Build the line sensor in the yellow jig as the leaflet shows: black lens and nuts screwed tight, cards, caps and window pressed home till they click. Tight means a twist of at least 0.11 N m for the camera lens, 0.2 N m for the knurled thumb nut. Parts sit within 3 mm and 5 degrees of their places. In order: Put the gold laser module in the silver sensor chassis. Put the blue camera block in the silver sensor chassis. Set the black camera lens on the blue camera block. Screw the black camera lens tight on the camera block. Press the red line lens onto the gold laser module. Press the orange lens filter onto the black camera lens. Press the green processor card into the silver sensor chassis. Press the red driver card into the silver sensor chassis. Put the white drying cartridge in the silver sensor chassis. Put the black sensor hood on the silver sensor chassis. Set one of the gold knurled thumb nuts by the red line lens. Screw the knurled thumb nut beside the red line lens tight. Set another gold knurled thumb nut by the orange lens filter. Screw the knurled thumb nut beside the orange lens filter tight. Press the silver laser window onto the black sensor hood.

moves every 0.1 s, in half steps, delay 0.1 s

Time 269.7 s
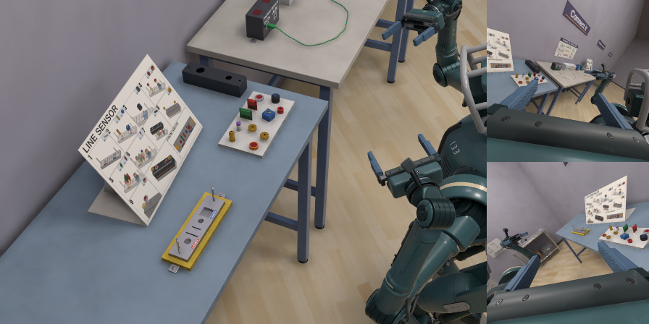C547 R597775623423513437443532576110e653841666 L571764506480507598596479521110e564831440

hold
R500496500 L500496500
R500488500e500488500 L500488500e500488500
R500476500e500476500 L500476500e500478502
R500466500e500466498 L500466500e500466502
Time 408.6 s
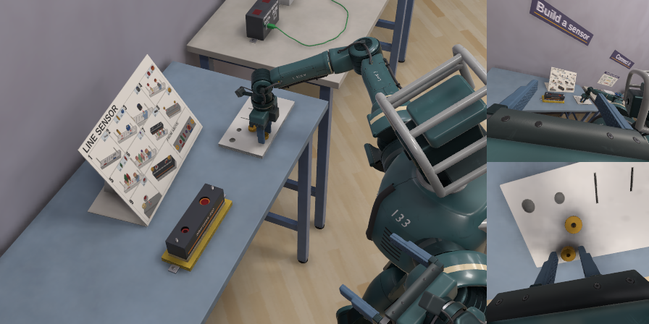C547 R497845601500600499542501591040e569768597 L535718396436507576574479564110e561786334

hold
R500500500500500500460
hold
hold
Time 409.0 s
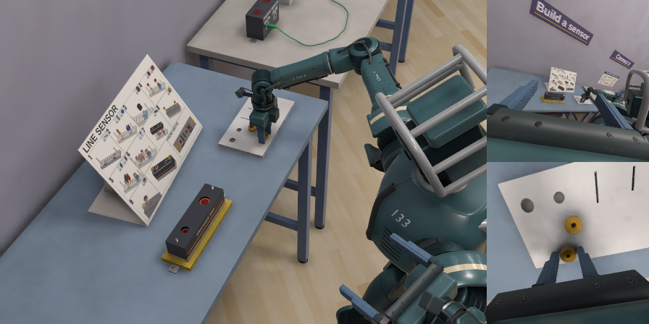C547 R497845601500600499542501591027e569768597 L535718396436507576574479564110e561786334

hold
hold
hold
R500482500500496500500
R500460500500488500500
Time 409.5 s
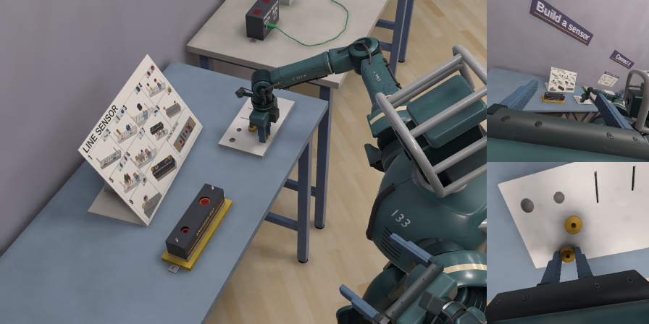C547 R497845601500600499541501591025e569768597 L535718396436507576574479564110e561786334

R498432500500478500500
R498412500500470500500
R498404498500466498500
R495406491500462498500
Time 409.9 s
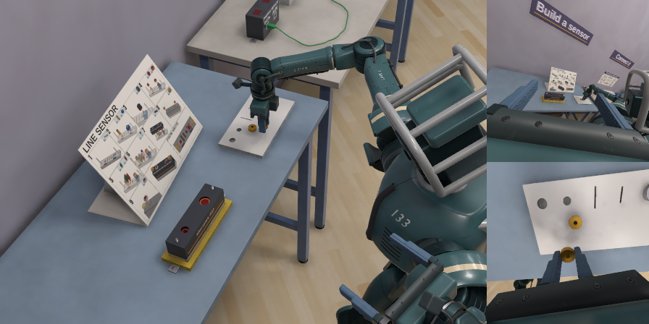C547 R497831601499600499527501596025e572768597 L535718396436507576574479564110e561786334

R485422477500462500500
R478442460500462500500
R467464440500462498500
R457484424500462498500
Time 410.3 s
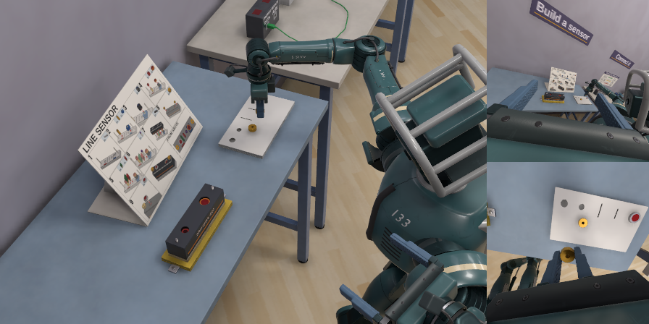C547 R493813595500600499495500600025e567766597 L536718396436507576574479564110e561786334

R451498413498462500500
R450504409498462500500
R450506407500462500500e436490480
R448506407500462502500e433490477
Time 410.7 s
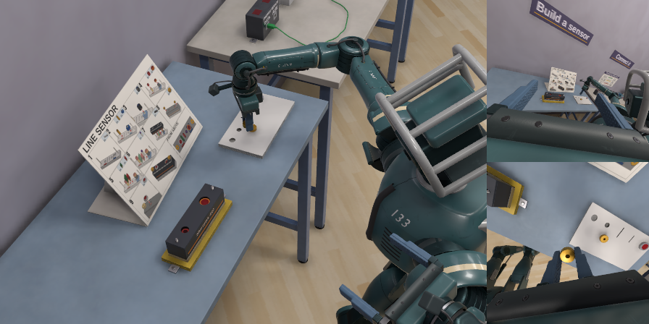C547 R484813579501600499470501595025e557766595 L535718396436507576574479564110e561786334

R448506407500462502500e428490470
R450508407498462500500e426494466
R450506407498462500500e425494460
R450506407500462500500e426492454
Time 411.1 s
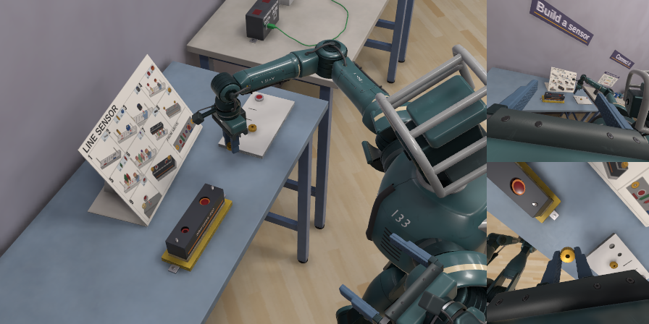C547 R471814556501600499441501581025e537763587 L535718396436507576574479564110e561785334

R448506407500462502500
R448504407500462502500
R450506409500462500500
R448506407500462500500
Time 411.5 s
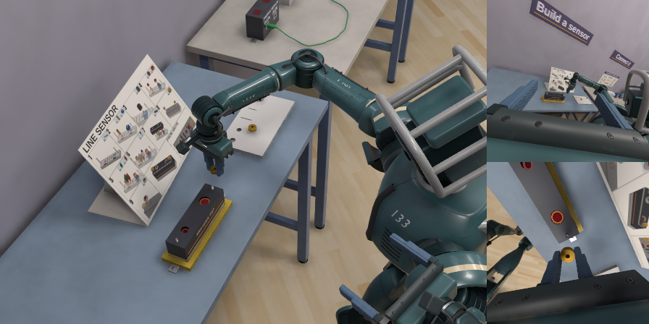C547 R461815538501600499423501563025e525763578 L535718396436507576574479564110e561786334

R450506407500462502500
R450506407500462502500
R450506409500462500500
R448506409500462500500
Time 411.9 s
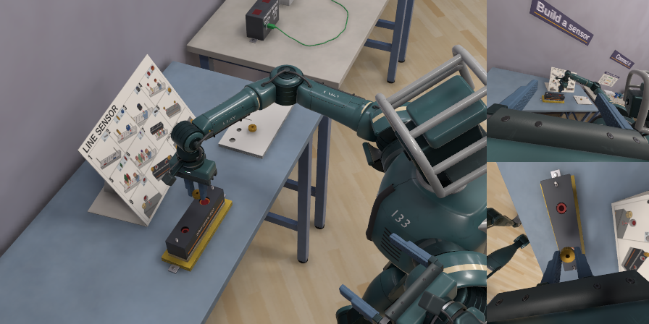C547 R449817515501600500406501535025e508763557 L536718396436507576574479564110e561786334

R451506413500464502500
R458508422500468502500
R472518449500478502500
R485526477
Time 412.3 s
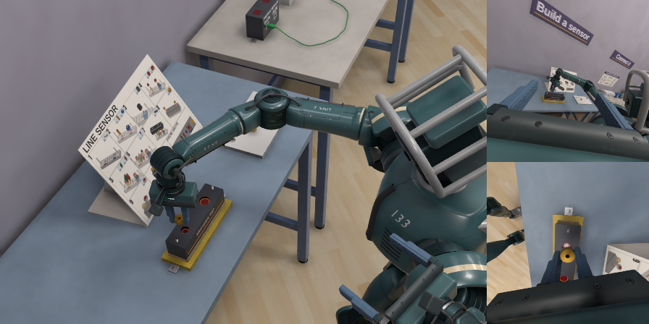C547 R440818499501600500401501512025e502764541 L535718396436507576574479564110e561786334

R495520495500498502500
hold
R500498500500500500500
hold
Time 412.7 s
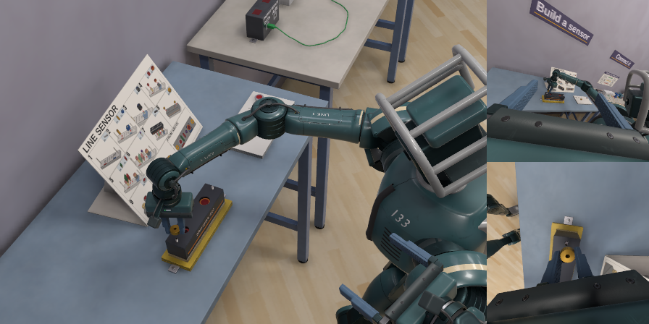C547 R438822496500600500400500508025e501766537 L535718396436507576574479564110e561786334

hold
hold
R500504498
R501506494
R499508492
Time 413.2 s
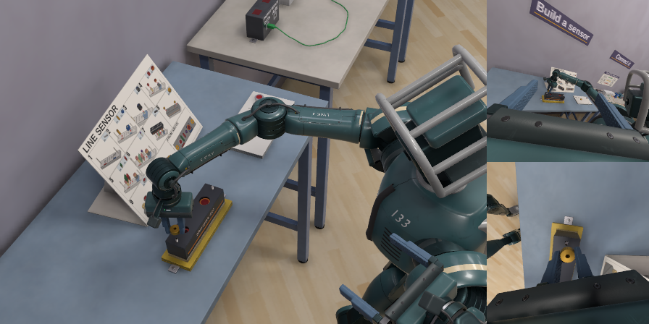C547 R438822496500600500400500508025e500766537 L535718396436507576574479564110e561786334

R499508492
R501508494
R501508494
R501510496
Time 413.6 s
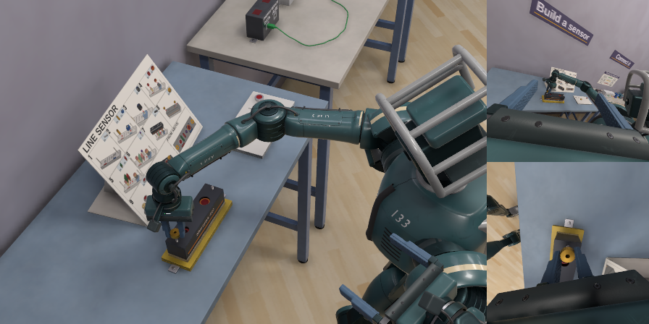C547 R438824494500600500400500508025e500767535 L535718396436507576574479564110e561786334

R500510498
R500510500
R500510500
R500510500
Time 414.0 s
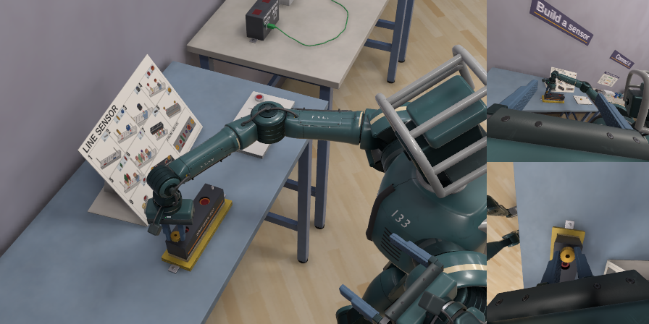C547 R438826494501600500400501508025e500768535 L535718396436507576574479564110e561786334

R500512500
hold
hold
hold
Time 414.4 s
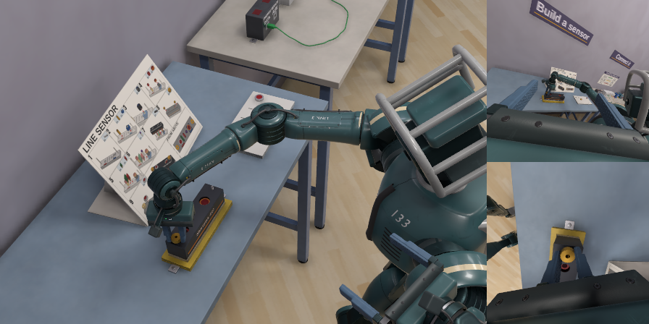C547 R438828494500600500400500508025e500769535 L536718396436507576574479564110e561786334

R500504500
R500506500
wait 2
R500506500500506500500
R500506500500538500500
R500506500500572500500
R500504500500590502500
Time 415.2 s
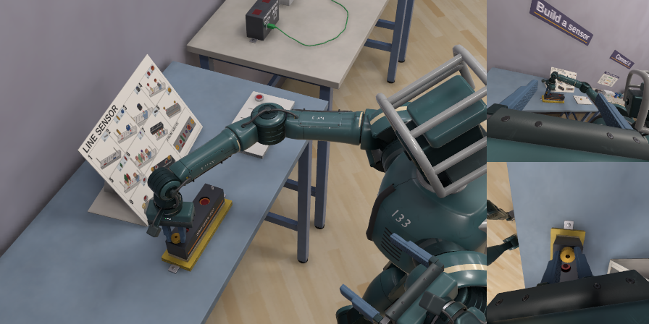C547 R438828494500600500402501519025e500769535 L536718396436507576574479564110e561786334

R500504500502594502500
R500504500502592500500
R500502500500592500500
R498502500500594502500
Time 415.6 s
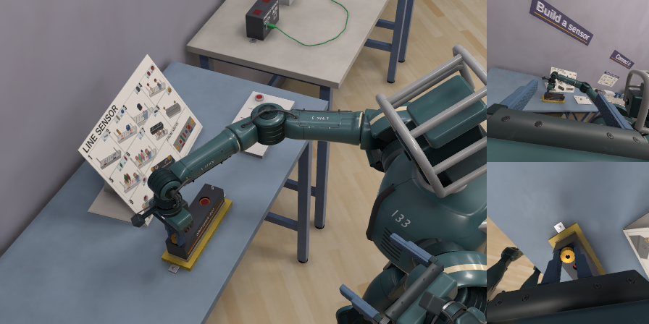C547 R438828493501600500442501581024e500769535 L536718396436507576574479564110e561786334

R498504502502594502500
R498504502502592502500
R498502502502592502500
R498504502502592502500
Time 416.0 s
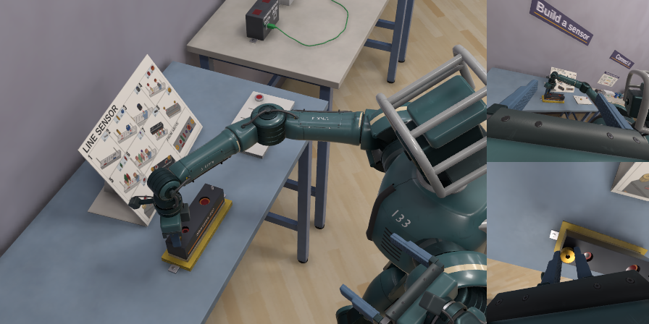C547 R438828493501600499499501600024e500769535 L536718396436507576574479564110e561786334

R498502502502592502500
R498504502502592502500
R497504504504592503500
R499502504504592503500
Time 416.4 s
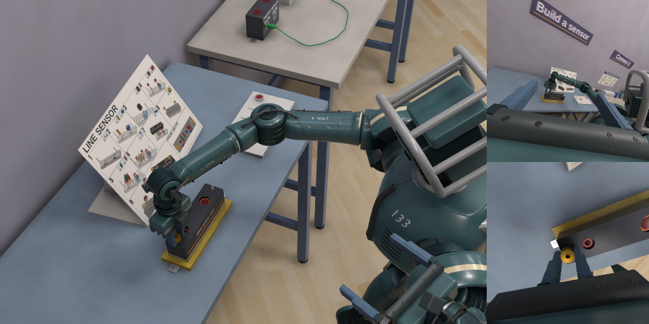C547 R438828493501600499563500578024e500770535 L536718396436507576574479564110e561786334

R499502504502592502500
R499504504502592500500
R499504504502592500500
R499504504502592502500
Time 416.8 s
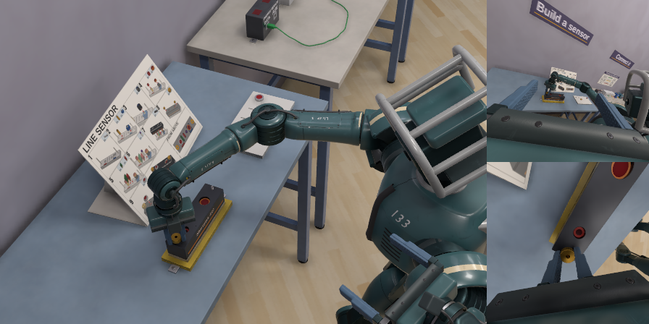C547 R438828493501600499598499520024e500770535 L536718396436507576574479564110e561786334

R499504504502592502500
R499504504502592502500
R501504504502576500500
R501504504502540500500
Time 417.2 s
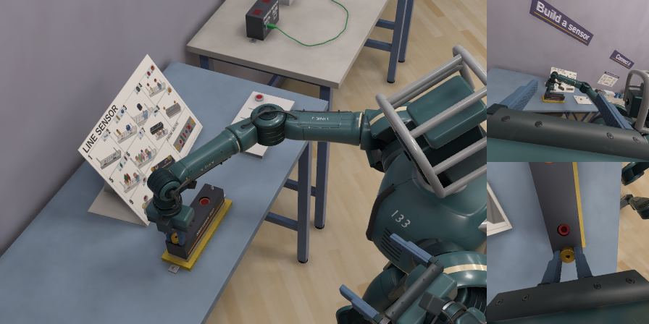C547 R438828493501600499588499453024e500770535 L535718396436507576574479564110e561786334

hold
hold
R500500500500500500500
hold
hold
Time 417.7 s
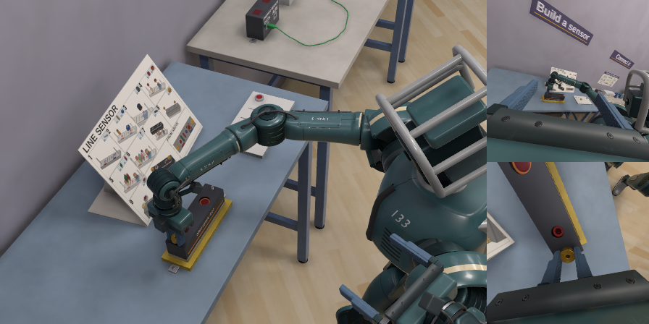C547 R438828493501600499578499438024e500770535 L535718396436507576574479564110e561786334

hold
R500500500500500500510
R500500502
R502502502502498500500
R502502502
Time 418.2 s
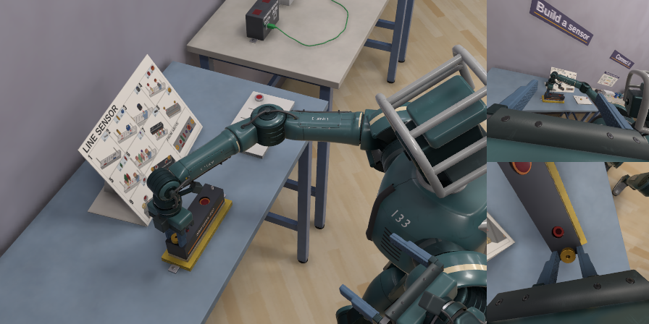C547 R438828493501600499578499438034e500770535 L535718396436507576574479564110e561786334

R500500502500498500500
R500500500500468500500
R500500500500424500500
R500500500500398498500
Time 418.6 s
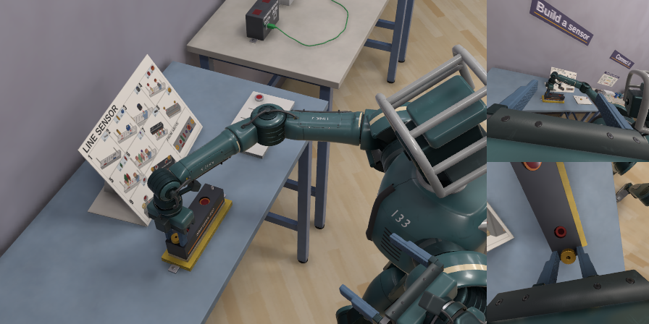C547 R438829494500600500588500453034e500770535 L535718396436507576574479564110e561786334

R500500500498390498500
R500500498498390498500
R500500500500390498500
R500500500500390500500
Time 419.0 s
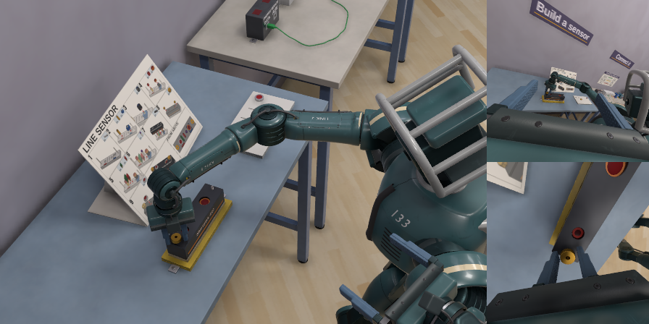C547 R438829494501600500591499542034e500770535 L535718396436507576574479564110e561786334

R500500500500390500500
R500500500500390498500
R500500500500390498500
R500500500500392498500
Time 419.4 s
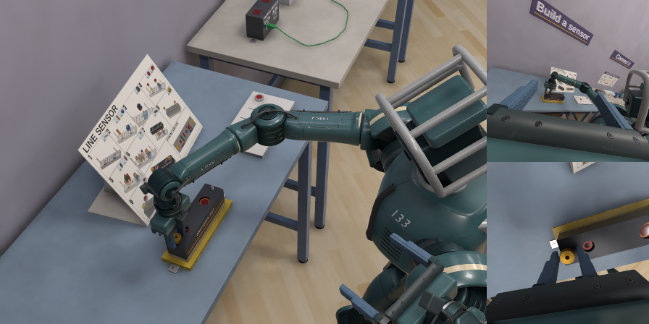C547 R438829494501600500541500591034e500770535 L535718396436507576574479564110e561786334

R500500500500390498500
R500500500500390498500
R500500500498390498500
R500500500498390498500
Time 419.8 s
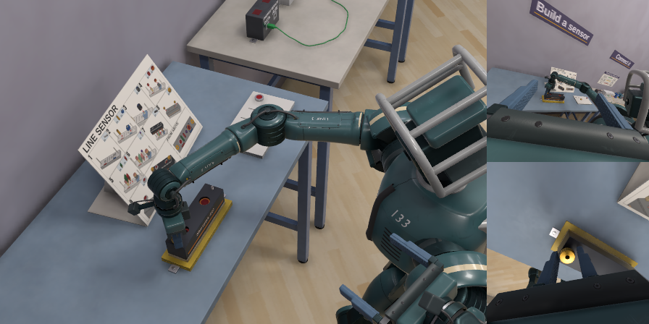C547 R438829494501600500461500592034e500770535 L535718396436507576574479564110e561786334

R500500500500390498500
R500500500500390500500
R500500500500390498500
R500500502500390498500
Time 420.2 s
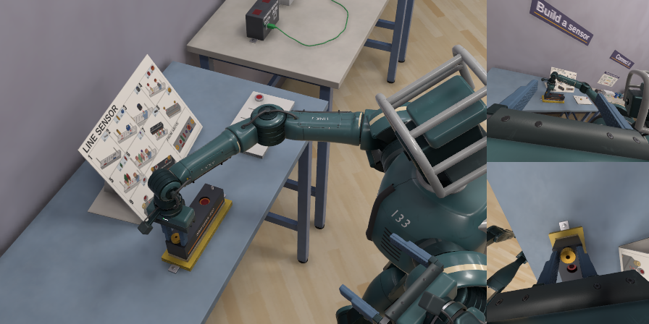C547 R438829494500600500406500533034e500770535 L535718396436507576574479564110e561786334

R500500500498392498500
R500500500498392498500
R500500500500390498500
R500500500500390498500
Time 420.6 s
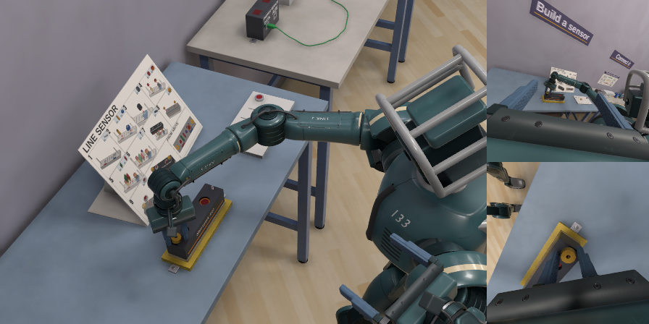C547 R438829494501600500411500454034e500770535 L535718396436507576574479564110e561786334

R500500500500390498500
R500500500500390498500
R500500500500390498500
R500500500498392498500
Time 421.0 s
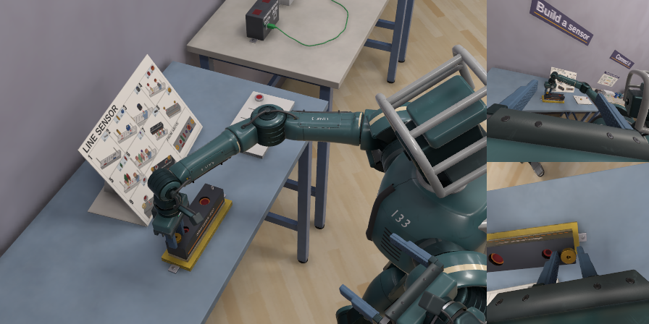C547 R438829494501600500474500403034e500770535 L535718396436507576574479564110e561786334

R500500500498392498500
R500500500500424500500
R500500500500468500500
hold
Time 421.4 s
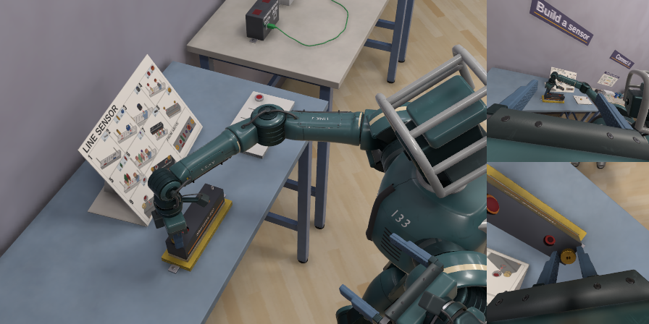C547 R438829494500600500537500407034e500770535 L535718396436507576574479564110e561786334

R498500500500500500466
hold
hold
hold
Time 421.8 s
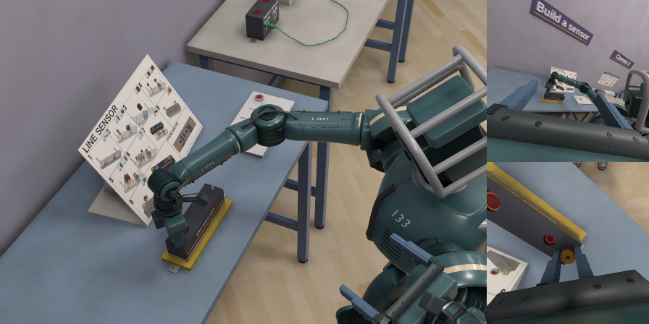C547 R438829493501600500539499408026e500770535 L536718396436507576574479564110e561786334

hold
R500500502500534500500
R500500502502578502500
R500500502502602502500
R500500502502610502500
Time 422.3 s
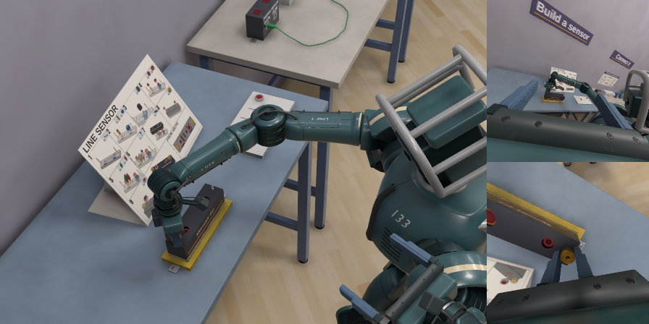C547 R438829493501600500512500401026e500770535 L535718396436507576574479564110e561786334

R500500502502610502500
R500500502502610502500
R500500502502610502500
R500500502502610502500
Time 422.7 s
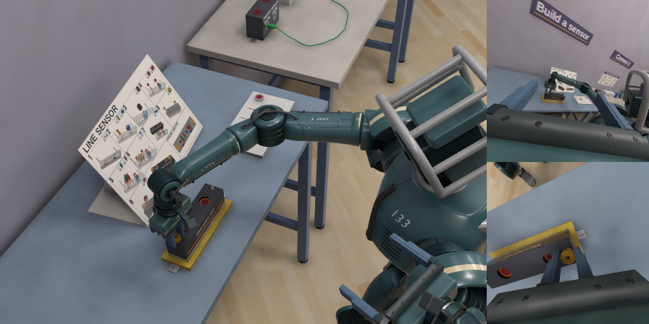C547 R438829493501600500435500424026e500771535 L535718396436507576574479564110e561786334

R500500502502610502500
R500500502502610502500
R500500502502610502500
R500500502500610502500
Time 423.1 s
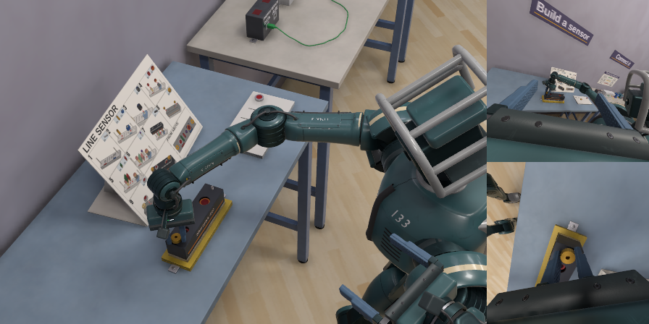C547 R438829493501600500400501506026e500771535 L535718396436507576574479564110e561786334

R500500502500610502500e501492504
R502500502502610502500
R502500502502610502500
R502500502502610502500
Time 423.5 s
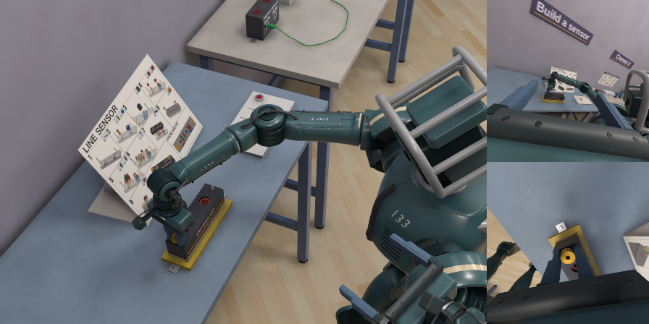C547 R438829493501600499429501570026e500770535 L535718396436507576574479564110e561786334

R500502502502610502500
R500502502502610502500
R502500502504610503500
R502502502504610501500
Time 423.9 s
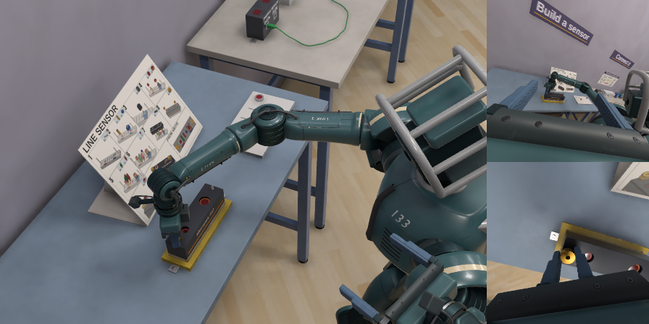C547 R438829493500600499514501599026e500770535 L536718396436507576574479564110e561786334

R502502502502610500500
R502500502502610500500
R502500502502610500500
R502500502502610500500
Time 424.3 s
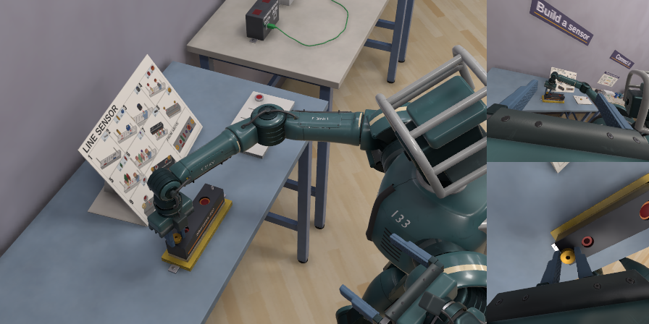C547 R438829493500600499576500565026e500770535 L535718396436507576574479564110e561786334

R500502502502610500500
R500502500502610502500
R500502502502610502500
R500500502500608502500
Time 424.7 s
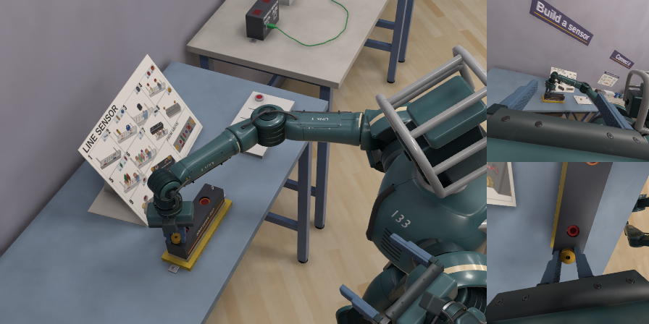C547 R438829494500600500599499488026e500770535 L536718396436507576574479564110e561786334

R500500502500578502500
R500500502502534502500
hold
hold
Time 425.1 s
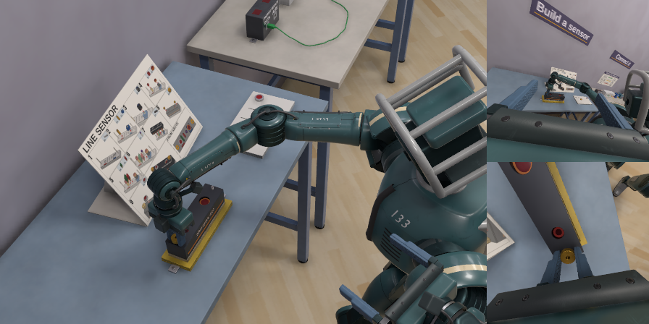C547 R438829494501600500578499438026e500770535 L535718396436507576574479564110e561786334

R500500502500500500510
R500500502500500500508
hold
hold
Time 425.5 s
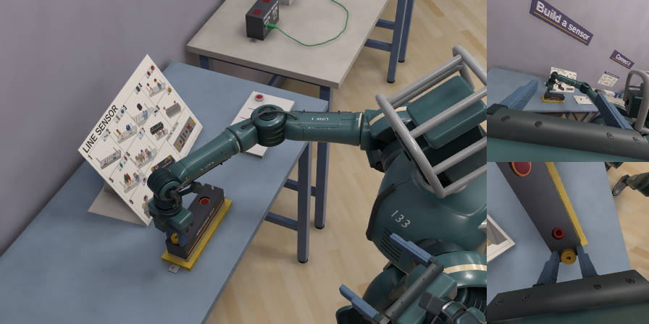C547 R438829494501600500578499437034e500771535 L535718396436507576574479564110e561786334

R500500498500498502500
R500500498500466500500
R500500500500422498500
R500500500500396498500
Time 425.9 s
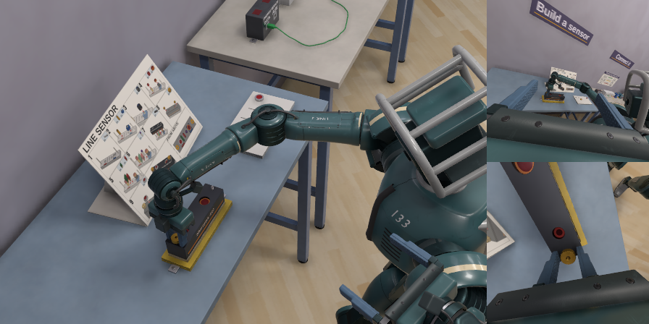C547 R438829494501600500584499445034e500770535 L535718396436507576574479564110e561786334

R500500500500390500500
R500500500500390500500
R500500500500390498500
R500500500500390498500
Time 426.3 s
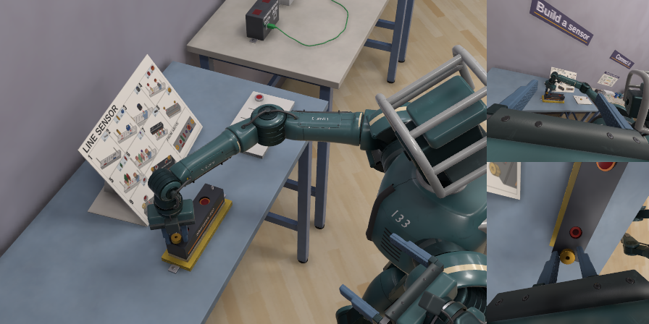C547 R438829494500600500598500522034e500770535 L535718396436507576574479564110e561786334

R500500500500390498500
R500500500500390498500
R500500500500390498500
R498500500498390498500
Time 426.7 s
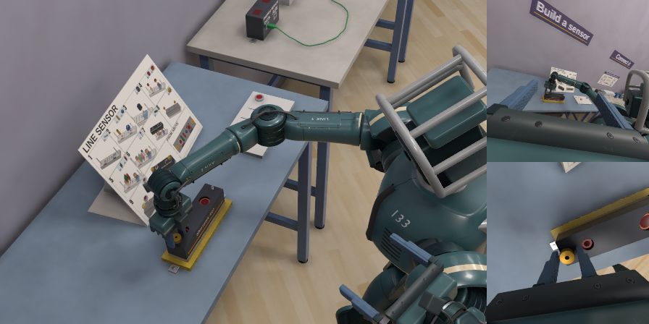C547 R438829494501600500550499587034e500771535 L535718396436507576574479564110e561786334

R500500500498390498500
R500500500500390500500
R500500500500390500500
R500500500500390498500
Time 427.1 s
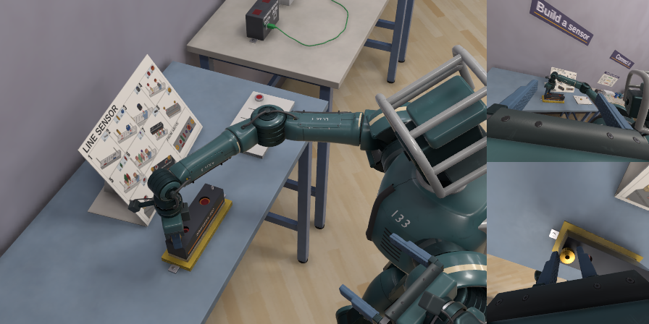C547 R438829494500600500470500595034e500771535 L535718396436507576574479564110e561786334

R500500500500390498500
R500500500500388498500
R500500500498390498500
R500500500498390498500
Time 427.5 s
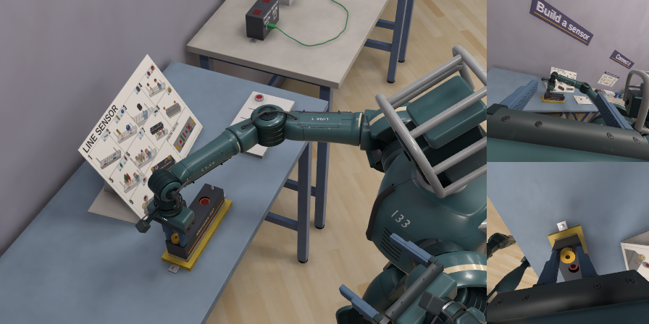C547 R438829494500600500409500543034e500771535 L535718396436507576574479564110e561786334

R500500500500390498500
R500500500500388498500
R500500500500390498500
R500500500500390498500
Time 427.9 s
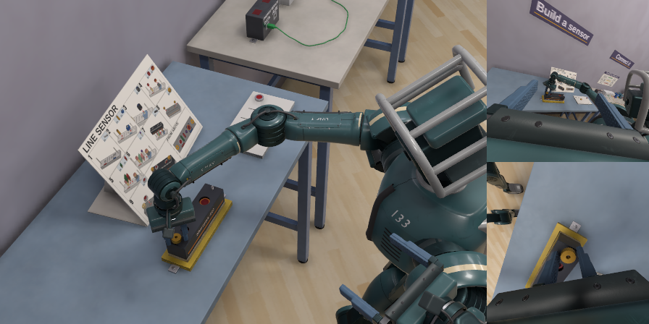C547 R438829494501600500408501462034e500771535 L535718396436507576574479564110e561786334

R500500500500390498500
R500500500498390498500
R500500500498390498500
R500500500500390498500
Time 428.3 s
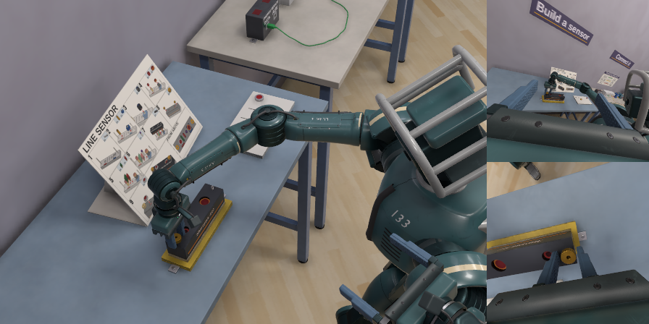C547 R438829494501600500475500403034e500771535 L535718396436507576574479564110e561786334

R500500500500392500500
R500500500500422500500
R500500500500466500500
hold
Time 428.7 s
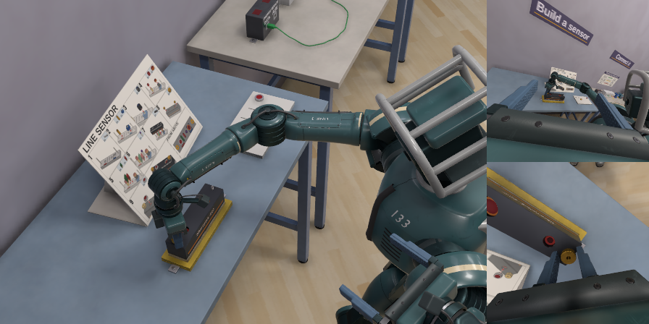C547 R438829494500600500539500408034e500771535 L535718396436507576574479564110e561786334

R500500500500500500466
hold
hold
hold
